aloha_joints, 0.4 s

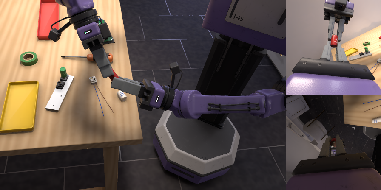R joints 68 77 123 98 91 87 46, 536 -323 237, 28 60 -75, -71 -39 -58, 20. L joints 45 -10 120 63 -18 -19 27, 539 -293 213, 31 -92 24, -72 -39 -58, 20. Torso joints 729. Camera 942 -84 711, -61 -20 -77, -41 91 9
[0.792, -0.169, 2.089, 1.098, -0.307, -0.334, 0.474, 0.21, 1.186, 1.347, 2.146, 1.702, 1.593, 1.517, 0.795, 0.21, 0.729]

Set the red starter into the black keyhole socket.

[0.796, -0.166, 2.082, 1.098, -0.287, -0.333, 0.461, 0.00, 1.186, 1.347, 2.146, 1.701, 1.593, 1.516, 0.794, 0.42, 0.729]
